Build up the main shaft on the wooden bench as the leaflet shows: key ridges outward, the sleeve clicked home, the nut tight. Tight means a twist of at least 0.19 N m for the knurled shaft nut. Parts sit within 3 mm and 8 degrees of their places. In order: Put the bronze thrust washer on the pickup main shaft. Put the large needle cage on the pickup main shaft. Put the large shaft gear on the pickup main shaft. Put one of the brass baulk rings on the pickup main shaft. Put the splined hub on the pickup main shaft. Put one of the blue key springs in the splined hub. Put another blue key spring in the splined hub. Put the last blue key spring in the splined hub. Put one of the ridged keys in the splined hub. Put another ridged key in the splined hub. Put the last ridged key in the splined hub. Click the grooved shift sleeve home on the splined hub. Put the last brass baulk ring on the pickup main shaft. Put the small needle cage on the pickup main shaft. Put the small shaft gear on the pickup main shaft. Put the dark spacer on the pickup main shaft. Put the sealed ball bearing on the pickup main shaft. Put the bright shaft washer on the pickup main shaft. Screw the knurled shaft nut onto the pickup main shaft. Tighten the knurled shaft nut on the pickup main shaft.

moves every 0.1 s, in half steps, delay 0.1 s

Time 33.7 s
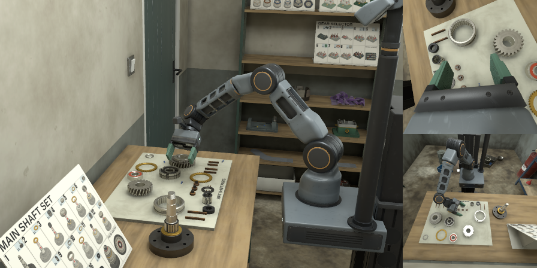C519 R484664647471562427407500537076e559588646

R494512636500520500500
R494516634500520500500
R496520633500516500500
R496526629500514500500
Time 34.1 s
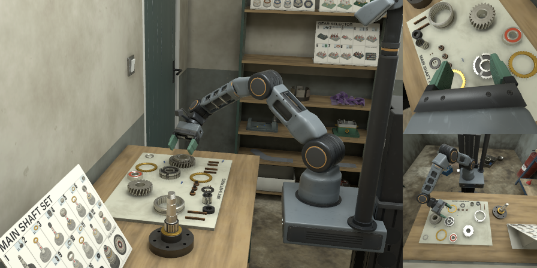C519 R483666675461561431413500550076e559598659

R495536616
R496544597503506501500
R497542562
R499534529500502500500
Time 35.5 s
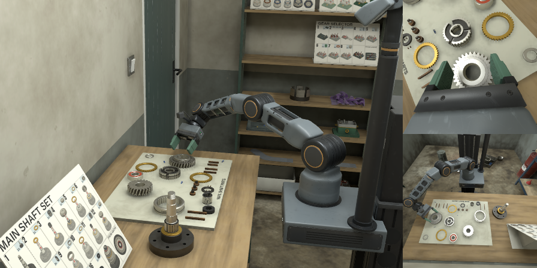C519 R483679703456562435417500556076e557622674

R499528498
R500518500
R500508500
hold
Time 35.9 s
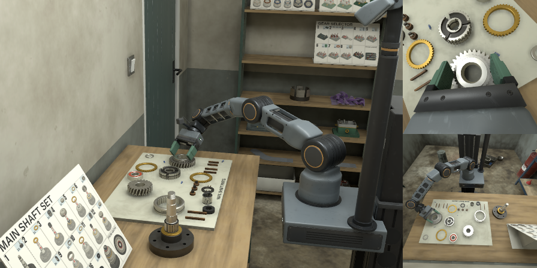C519 R482684702456562435417500556076e556624675

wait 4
R500504500500500500460
R500504500500500500460
R500504500500500500460
R500504500500500500460
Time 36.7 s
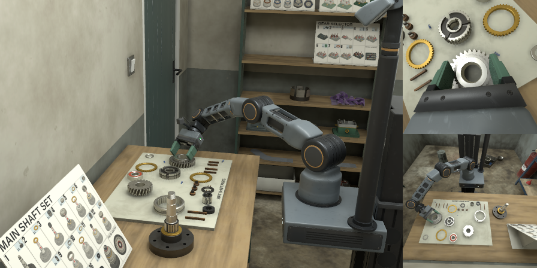C519 R483684702456561435417500556069e556624675

R499504498502500499460
R499504498502500499490
R500500500500500500490
R500496500500500500490
R500494500
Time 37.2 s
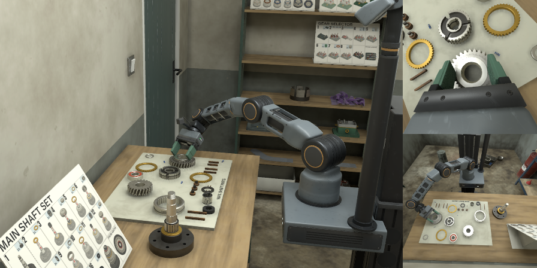C519 R483684702456562435417500556066e556624675

R500492500
R500490500
R500488500
R500486500
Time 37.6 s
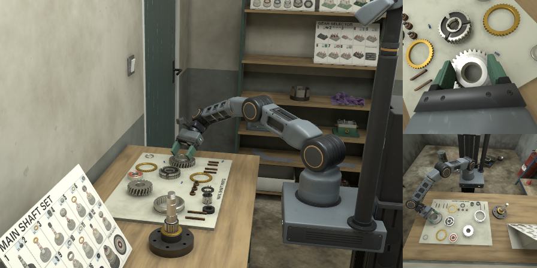C519 R483684702456562435417500556066e556624674

R500484500
R501482502
R503482501
R503476501
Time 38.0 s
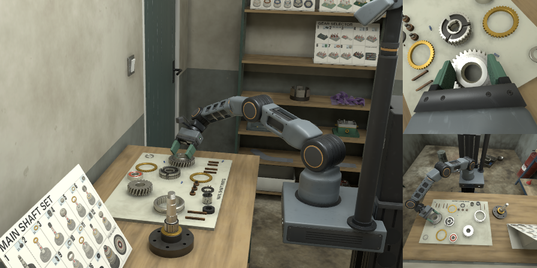C519 R482683702456562435417500556066e556623674

R503460501
R503448497
R503442490
R503442475498498501500
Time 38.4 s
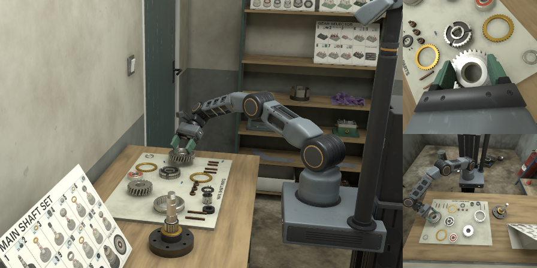C519 R482676701456562435417500556066e557619673

R502436462498496501500
R502432445500494500500
R502430430501492502500
R502432413501490502500
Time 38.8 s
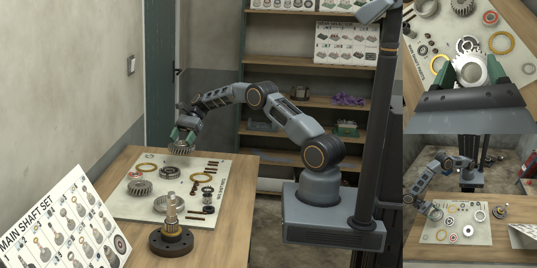C519 R482664692458562434416501554066e558609668

R503434400500486500500
R504436388500482500500
R503440380500480500500
R503444374498478501500
